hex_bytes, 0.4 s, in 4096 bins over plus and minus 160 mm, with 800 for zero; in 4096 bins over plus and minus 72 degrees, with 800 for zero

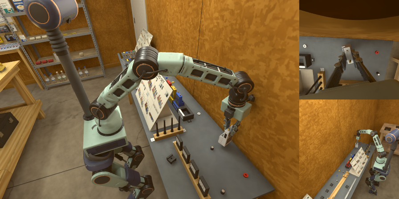R 335 607 504, 10 99 6, 56 -1 -83, 20. Base. Camera 1590, -5 61 79, 100 9 0

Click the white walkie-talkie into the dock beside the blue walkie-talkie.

84B48E4F77CE7CDABFFFF800800800
